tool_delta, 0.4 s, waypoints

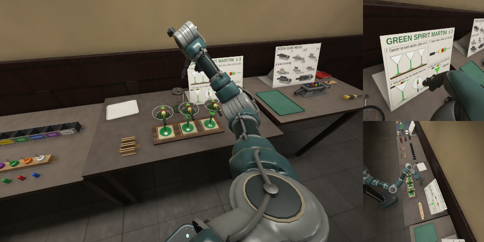R 50 306 644, -16 97 16, 72 0 70, 96, tips 15 -12 123, 24 105 124, 6 106 125, -10 40 66, -22 39 59. Base. Head -38 46. Camera 1419, 0 72 69, 100 0 0

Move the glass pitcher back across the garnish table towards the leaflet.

R374566415503512492500t500499500i500500500m500500500r500500500l501500499 B500500500 E501500
